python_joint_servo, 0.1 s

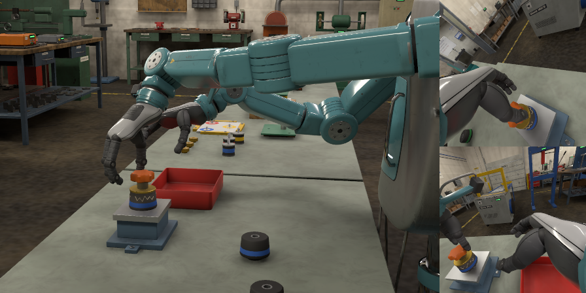R joints 40 12 -25 84 40 -52 50, 622 -46 148, 12 78 -61, 99 -15 0, 71, tips 15 4 124, 21 90 126, 4 90 125. L joints 86 -5 -87 32 46 -92 103, 639 124 131, 0 0 -100, -43 -90 0, 52, tips 17 -10 124, 22 -77 125, 4 -78 125. Torso joints 365. Base. Camera 240 1224 459, 19 -96 -23, -98 -19 1
right.servo_j([0.703, 0.205, -0.433, 1.462, 0.690, -0.913, 0.868])
right.gripper.move(0.071)
right.move_thumb(0.015, 0.004, 0.124)
right.move_index(0.021, 0.090, 0.126)
right.move_middle(0.004, 0.090, 0.125)
left.servo_j([1.493, -0.093, -1.512, 0.554, 0.799, -1.614, 1.792])
left.gripper.move(0.052)
left.move_thumb(0.017, -0.010, 0.124)
left.move_index(0.022, -0.077, 0.125)
left.move_middle(0.004, -0.078, 0.125)
torso.move(0.365)
base.move(0.000, 0.000, 0.000)

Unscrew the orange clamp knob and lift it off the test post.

right.servo_j([0.700, 0.205, -0.433, 1.465, 0.687, -0.913, 0.870])
right.move_thumb(0.015, 0.003, 0.124)
left.servo_j([1.488, 0.056, -1.514, 0.754, 0.788, -1.611, 1.782])
left.gripper.move(0.054)
left.move_thumb(0.015, -0.012, 0.123)
left.move_index(0.022, -0.081, 0.125)
left.move_middle(0.004, -0.081, 0.125)
torso.move(0.366)
